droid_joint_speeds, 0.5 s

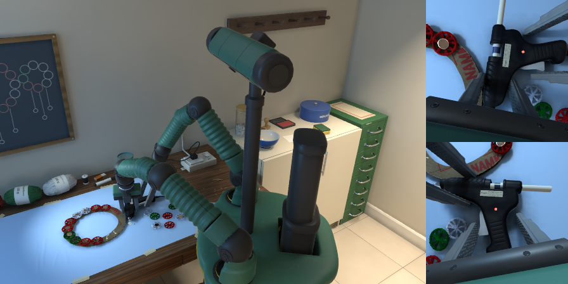R joints 21 32 -3 113 50 33 -106, 511 -290 19, 32 28 -90, 64 -77 -1, 74. L joints -26 58 20 60 -10 51 -32, 547 -204 26, 8 -25 -97, -95 -31 0, 47. Torso joints 501. Base. Camera 27 1017 1017, 11 -88 -46, -99 -13 1

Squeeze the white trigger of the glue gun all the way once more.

[0.00, 0.00, 0.00, 0.00, 0.00, 0.00, 0.00, 0.33, 0.00, 0.00, 0.00, -0.01, 0.00, 0.01, 0.00, 0.40, 0.000, 0.000, 0.000, 0.000]
